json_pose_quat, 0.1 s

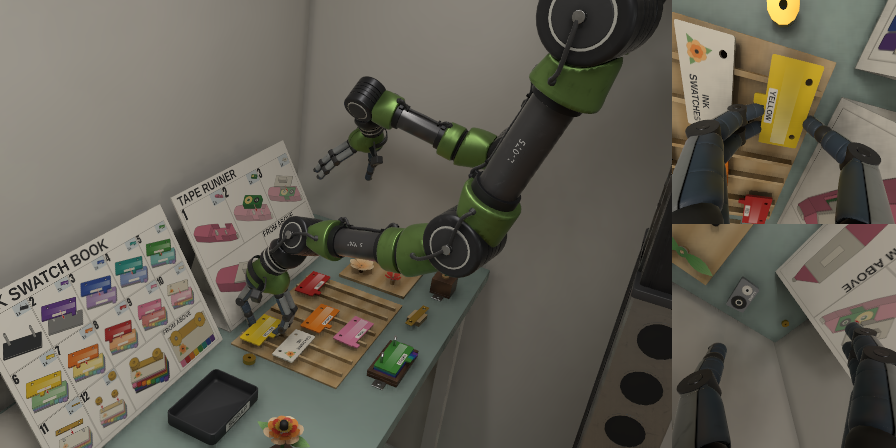R 617 -268 1032, 43 -4 -90, 53 82 22, 126, tips 0 -75 146, 12 74 147, -12 74 147. L 575 144 845, 0 0 -100, 99 17 0, 42, tips 0 29 145, 12 -29 146, -12 -32 146. Base. Camera -7 1119 1675, 37 -81 -46, -88 -46 9
{"right": {"position": [0.617, -0.268, 1.032], "rotation": [0.218, 0.294, 0.929, 0.048], "gripper": 0.126, "thumb": [0.000, -0.075, 0.146], "index": [0.012, 0.074, 0.147], "middle": [-0.012, 0.074, 0.147]}, "left": {"position": [0.575, 0.144, 0.845], "rotation": [0.000, -0.645, -0.764, -0.002], "gripper": 0.042, "thumb": [0.000, 0.029, 0.145], "index": [0.012, -0.029, 0.146], "middle": [-0.012, -0.032, 0.146]}, "base": [0.000, 0.000, 0.000]}

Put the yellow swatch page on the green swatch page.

{"left": {"position": [0.568, 0.142, 0.881], "rotation": [-0.021, -0.645, -0.764, -0.010], "gripper": 0.027, "thumb": [0.000, 0.019, 0.143], "index": [0.012, -0.020, 0.145], "middle": [-0.012, -0.023, 0.145]}}
